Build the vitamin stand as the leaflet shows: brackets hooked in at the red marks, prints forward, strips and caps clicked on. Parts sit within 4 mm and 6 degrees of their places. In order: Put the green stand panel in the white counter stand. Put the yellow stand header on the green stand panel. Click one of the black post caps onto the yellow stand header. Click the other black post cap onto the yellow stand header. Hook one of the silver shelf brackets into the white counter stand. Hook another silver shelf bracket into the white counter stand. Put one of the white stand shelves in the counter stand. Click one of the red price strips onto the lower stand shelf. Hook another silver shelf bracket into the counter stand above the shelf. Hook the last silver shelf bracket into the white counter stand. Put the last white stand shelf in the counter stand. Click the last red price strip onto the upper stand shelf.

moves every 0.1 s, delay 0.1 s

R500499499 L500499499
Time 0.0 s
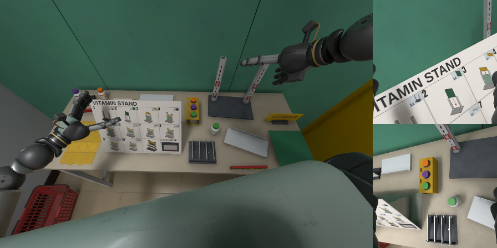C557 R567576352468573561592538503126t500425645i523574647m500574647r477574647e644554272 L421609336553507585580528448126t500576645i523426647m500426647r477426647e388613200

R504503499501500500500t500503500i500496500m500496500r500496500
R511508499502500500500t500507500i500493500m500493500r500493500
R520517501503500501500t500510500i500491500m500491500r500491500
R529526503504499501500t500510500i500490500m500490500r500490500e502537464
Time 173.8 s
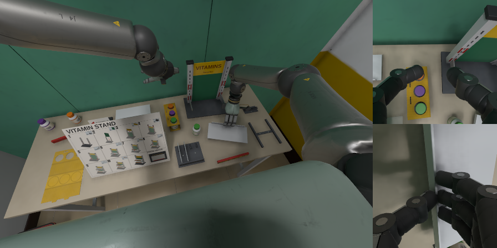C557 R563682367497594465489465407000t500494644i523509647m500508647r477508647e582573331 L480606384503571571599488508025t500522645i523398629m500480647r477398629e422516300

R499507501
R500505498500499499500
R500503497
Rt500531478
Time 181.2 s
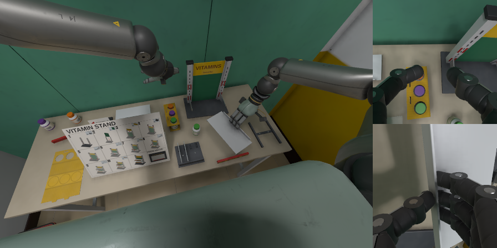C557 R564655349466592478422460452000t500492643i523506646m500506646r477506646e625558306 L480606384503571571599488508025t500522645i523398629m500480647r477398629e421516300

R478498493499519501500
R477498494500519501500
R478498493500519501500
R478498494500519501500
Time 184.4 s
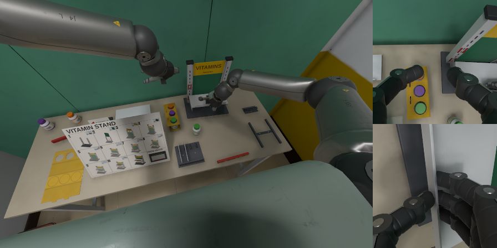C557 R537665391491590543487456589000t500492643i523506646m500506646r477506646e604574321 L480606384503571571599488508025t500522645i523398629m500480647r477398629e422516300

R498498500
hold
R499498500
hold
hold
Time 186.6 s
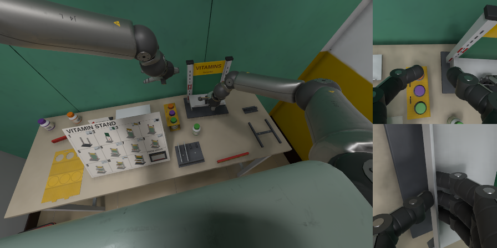C557 R537673398490590542486457589000t500491643i523506645m500505646r477505646e599578323 L480606384503571571599488508025t500522645i523398629m500480647r477398629e422516301

hold
R500499500
R499495499
R499490498499500499500
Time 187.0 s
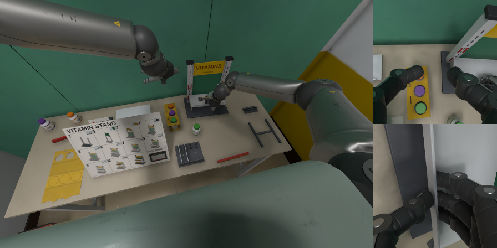C557 R537672398490590542485457589000t500491643i523506646m500505646r477505646e600578323 L480606384503571571599488508025t500522645i523398629m500480647r477398629e422516300

R498486496498500499500
R497487495498500499500
R497490495498500499500
R498497497
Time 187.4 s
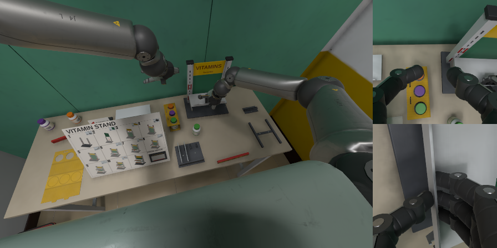C557 R536668396491592539485460590000t500491643i523506646m500505646r477505646e599576323 L480606384503571571599488508025t500522645i523398629m500480647r477398629e422516300

R499504499
R499506501
R499504502
R499502502e494500503
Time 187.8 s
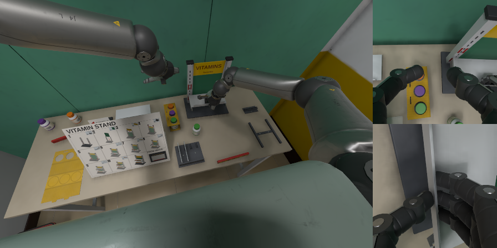C557 R536670397491592538485461591000t500491643i523506646m500505646r477505646e598577324 L480606384503571571599488508025t500522645i523398629m500480647r477398629e422516300

R499502501502500500500e496500502
R499502500503500501500
R499504499503500501500
R500504499503501500500
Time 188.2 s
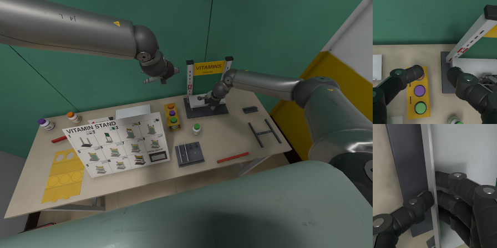C557 R536672398491591540485459590000t500491644i523506646m500505646r477505645e598577324 L480606384503571571599488508025t500522645i523398629m500480647r477398629e422516300

R500504499
R499503499501500501500
hold
hold
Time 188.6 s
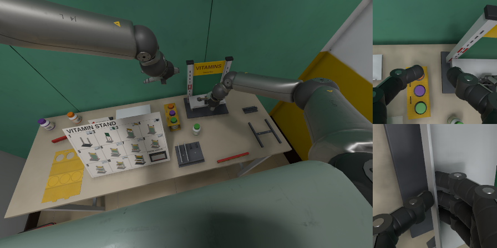C557 R536673398492590542485457589000t500491643i523506646m500505646r477506645e598578324 L480606384503571571599488508025t500522645i523398629m500480647r477398629e422516301

R500500499
R500496499
R500490498499500501500
R500486496498500501500
R501486495498500501500
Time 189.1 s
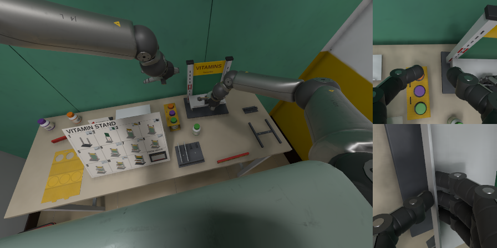C557 R536671397491591541484458589000t500491643i523506646m500505646r477506645e598577323 L480606384503571570599488508025t500522645i523398629m500480647r477398629e422516300

R500491495498500500500
R500498498
R499504500
R499506501
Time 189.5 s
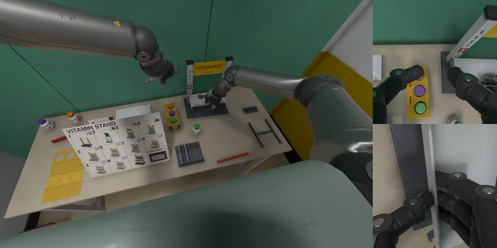C557 R537668396491592538485461591000t500491643i523506646m500505646r477506645e599576324 L480606384503571571599488508025t500522645i523398629m500480647r477398629e422516300

R498503502
R499502502
R499502501502500500500
R500502499503500501500
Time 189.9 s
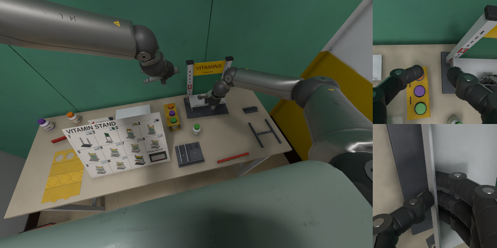C557 R536671397491592538484461591000t500491643i523506646m500505646r477505645e597577324 L480606384503571571599488508025t500522645i523398629m500480647r477398629e422516300

R500503499503501501500
R500504499503501500500
R499503499
hold
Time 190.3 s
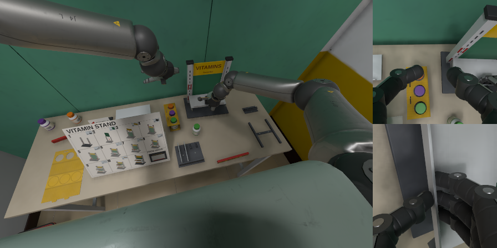C557 R536673397491591541485458590000t500491644i523505646m500505646r477506645e598578323 L480606384503571571599488508025t500522645i523398629m500480647r477398629e422516300

R499499500501500500500
hold
hold
hold
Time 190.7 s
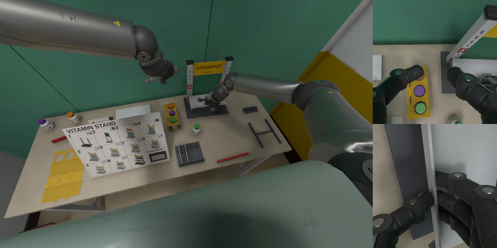C557 R536674397491590542485457589000t500491644i523505646m500505646r477506645e599579323 L480606384503571571599488508025t500522645i523398629m500480647r477398629e422516300

R499499500
R499500500
hold
R499500500
hold
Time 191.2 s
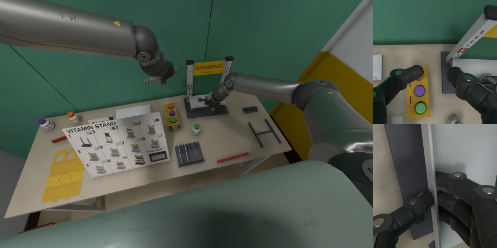C557 R536674398491590542485457589000t500491643i523505646m500505646r477506645e598579323 L480606384503571571599488508025t500522645i523398629m500480647r477398629e422516301

hold
R499501500t500516492i500490495m500488494r500490495
Rt500499500i500499500m500499500r500499500
Ri500501500m500501500r500501500
hold
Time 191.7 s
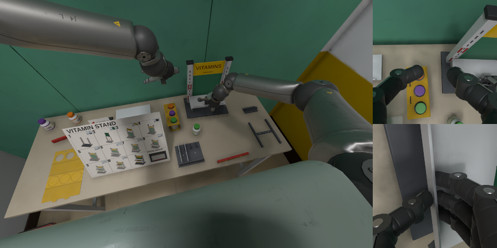C557 R536674398491590542486457589000t500489644i523506646m500506646r477506646e598579323 L480606384503571571599488508025t500522645i523398629m500480647r477398629e422516301

Rt500500499i500501500m500501500r500501500
Rt500499500i500501500
Rt500496500i500505500m500505500r500505500
Rt500493501i500508500m500508500r500507500
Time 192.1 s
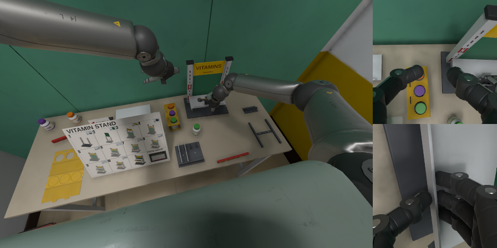C557 R536674398491590542486457589002t500488644i523508646m500507646r477508646e598579323 L480606384503571571599488508025t500522645i523398629m500480647r477398629e422516300

Rt500492501m500508500r500507500
hold
R500498497t500498500
R500496497t500501500i500501500
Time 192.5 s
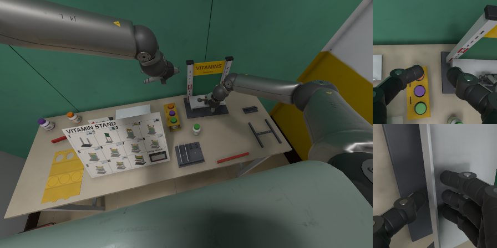C557 R536675398491590542486457589017t500480645i523515646m500515646r477515646e598579323 L480606384503571571599488508025t500522645i523398629m500480647r477398629e422516300

R499491498t500502500
R499485497e501492502
R500480495e505489501
R501478491e507489500
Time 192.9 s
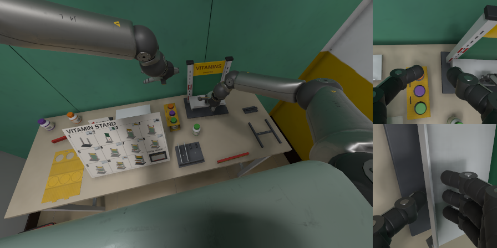C557 R536670397491590542485457589016t500482645i523516646m500516646r477515646e599578323 L480606384503571571599488508025t500522645i523398629m500480647r477398629e422516300

R505484481498499500500
R510495468497498499500
R515505458496499499500
R516509452496499499500
